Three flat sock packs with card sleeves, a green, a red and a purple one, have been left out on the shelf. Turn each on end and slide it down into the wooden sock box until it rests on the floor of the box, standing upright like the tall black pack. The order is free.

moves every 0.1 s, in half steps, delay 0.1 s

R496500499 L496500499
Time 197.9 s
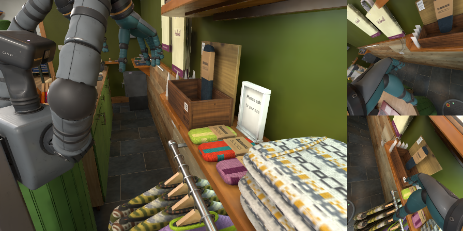C522 R474520394500600500552500585096t515488623i521606624m504606625r487607622l472604602e453526338 L422516457500600500448500415096t515512623i521394624m504394625r487393622l472396602e357508444

Rm500498500
Ri498500500m500481499r500489501l500498501
Ri496500500m500456485r500458494l502476507
Ri495500500m502446462r502437467l506446496
Rm502461457r503451448l507440468
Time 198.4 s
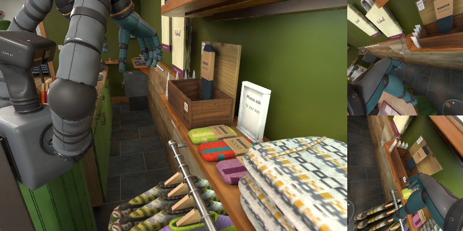C522 R474520394500600500553500585085t515488623i518605624m504570616r487575619l473587608e453526337 L422516457500600500448500415096t515512623i521394624m504394625r487393622l472396602e357508444

Ri498500500m502484471l505464455
Rl501490466
Rm500499494l500501485
Rm500500495r500500498
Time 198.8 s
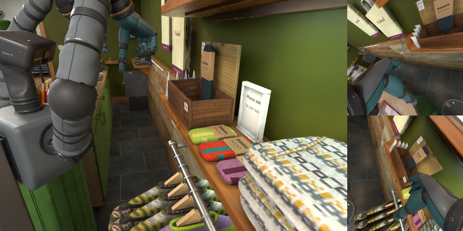C522 R474520394500600500553500585072t515488623i515605624m506544579r490539571l479538564e453526337 L422516457500600500448500415096t515512623i521394624m504394625r487393622l472396602e357508444

Rr500501496l500501497 L496496499
Rr500501496e506498494 L496490499e501490499
Rr500500498e508496489 L496480499e500480500
Rr500500499e511494483 L496472499e500472503
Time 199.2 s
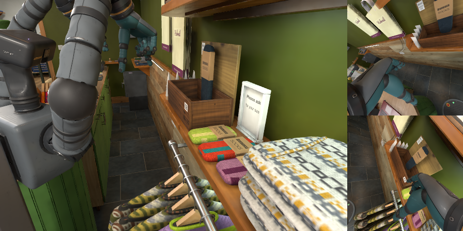C522 R474520394500600500552500585072t515488623i515606624m506544574r490540567l478539560e453526337 L422514457500600500448500415096t515512623i521394624m504394625r487393622l472396602e357507444

Re514494483 L496468499e501468501
Re515494484 L497466500e500466500
Re515494484 L497466500e500466500
Re513494487 L496470499e500468500
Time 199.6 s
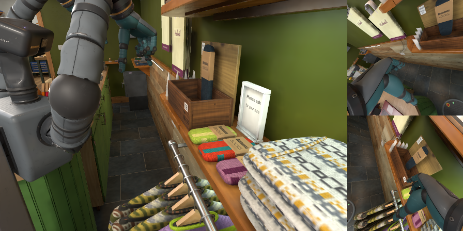C522 R474520394500600500552500585072t515488623i515606624m506544574r490540566l478539559e456524334 L423507457500600500448500415096t515512623i521394624m504394625r487393622l472396602e357500444

Re511494491 L494474500e500474500
R496498499 L494480500e501482499
L496490499e503490500
hold
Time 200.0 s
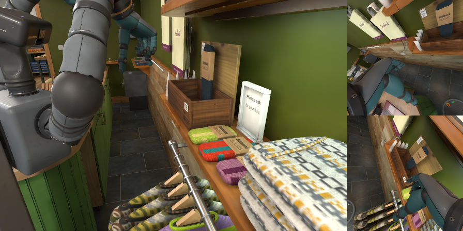C522 R474520394500600500552500585072t515488623i515606624m506544574r490540566l478539559e459523331 L422502457500600500448500415096t515512623i521394624m504394625r487393622l472396602e357495444

hold
R501502499500498497500
R530522496499490490500t500501500
R564542492497482480500t500511503i500490503m500500499r500500499l501500499e531548491
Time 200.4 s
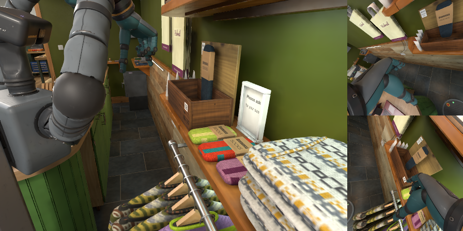C522 R475521394502600500551499586072t515488623i515606624m506544574r490540566l478539559e459523331 L422502457500600500448500415096t515512623i521394624m504394625r487393622l472396602e357494444

R579552491496478476500t500502501i500498501m501500500r500501500l501500500e534558491
R578554489497478475500t500507502i500495502m501500500e531560491
R575554489497478475500t500498500i500501500m500500501e534566497 L494498500
R572554490496478473500e528568497
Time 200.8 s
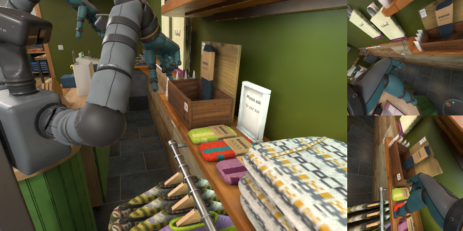C522 R494533392519598499536494593062t515495625i515599626m507544574r490541566l479539559e466535329 L423502457500600500448500415096t515512623i521394624m504394625r487393622l472396602e357494444

R573554491496478473500e518562496
R576554491494476475500r500499500e504550490
R578554489496478476500
R576554488497478475500
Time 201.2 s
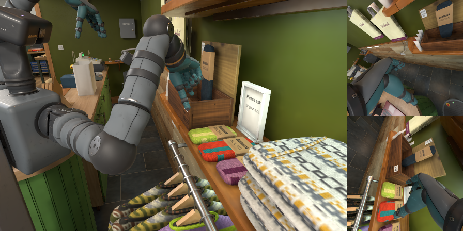C522 R512545390537593501517492598065t515492624i515600626m506544575r490540566l479539559e471548328 L422502457500600500448500415096t515512623i521394624m504394625r487393622l472396602e356494444

R576554488496478473500
R578554487496478473500
R576556488496478476500
R576556488496478476500
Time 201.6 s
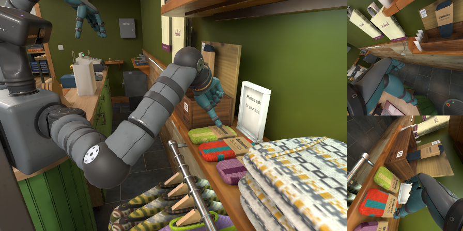C522 R531558388553584506498493600065t515492624i515600626m506544575r490540566l479539559e468553325 L422501457500600500448500415096t515512623i521394624m504394625r487393622l472396602e356494444

R576554488497478475500
R575552487497478475500
R561542490496482479500
R541530493497488486500
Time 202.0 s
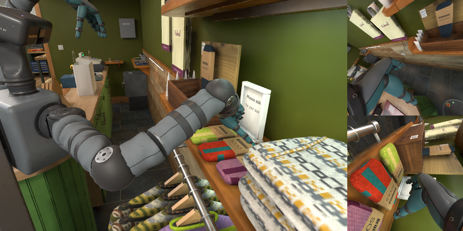C522 R549570386566574514481498598065t515492624i515600626m506544575r490540566l479539559e470556327 L423502457500600500448500415096t515512623i521394624m504394625r487393622l472396602e356494444

R518514496500494492500
hold
R496496499499500499500
hold
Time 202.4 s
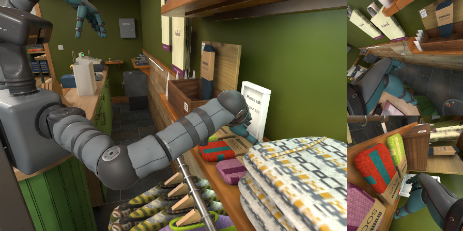C522 R553572385569571517477499597065t515492624i515600626m506544575r490540566l479539559e472557329 L422502457500600500448500415096t515512623i521394624m504394625r487393622l472396602e356494444

hold
hold
hold
R494498500
